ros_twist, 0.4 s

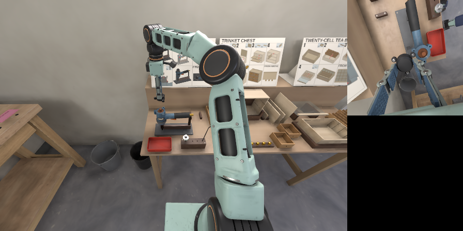R 589 225 1078, -1 0 -100, -100 -4 1, 43. Base. Camera 2 136 1472, 72 1 -70, 2 -100 0

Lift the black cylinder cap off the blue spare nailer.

twist: {linear: {x: 0.114, y: 0.005, z: -0.141}, angular: {x: 0.00, y: 0.00, z: 0.00}}
gripper: {position: 0.034}
cmd_vel: {linear: {x: 0.000, y: 0.000}, angular: {z: 0.000}}
